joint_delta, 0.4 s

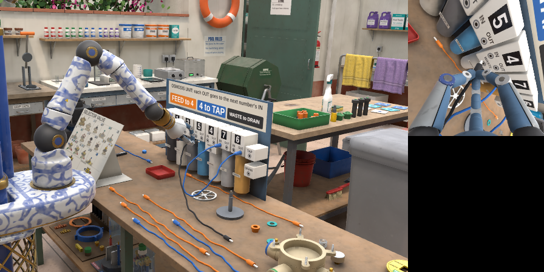R joints -9 24 -25 118 123 24 -68, 645 -66 220, 80 6 -60, 36 -85 39, 2, tips 0 -9 146, 5 3 145, -10 6 147. Torso joints 517. Base. Camera -481 -1533 741, 61 75 -26, 78 -62 4

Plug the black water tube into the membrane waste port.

R445592431516725606351498t500505498i496497498m507496496 B500500500
